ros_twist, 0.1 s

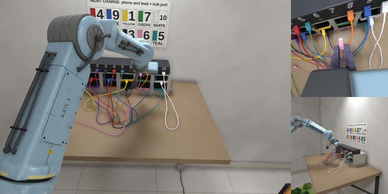R 777 55 179, 56 22 -80, 37 -93 0, 11. Camera 15 -242 609, 78 27 -56, 36 -93 5

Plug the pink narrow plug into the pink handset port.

twist: {linear: {x: 0.040, y: 0.007, z: -0.188}, angular: {x: 0.00, y: 0.00, z: 0.00}}
gripper: {position: 0.000}
